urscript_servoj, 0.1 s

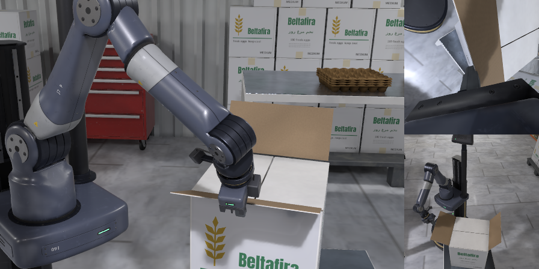R joints -19 41 83 33 68 -28, 451 257 952, -27 44 -86, -45 73 52, 0. Torso joints 504. Camera 1056 -395 1402, -71 64 -31, 66 75 1
servoj([-0.3378, 0.7092, 1.4460, 0.5782, 1.1829, -0.4916])
rq_move(255)
set_torso([0.504])

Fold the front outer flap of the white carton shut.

servoj([-0.3961, 0.6408, 1.4291, 0.5340, 1.2121, -0.3838])
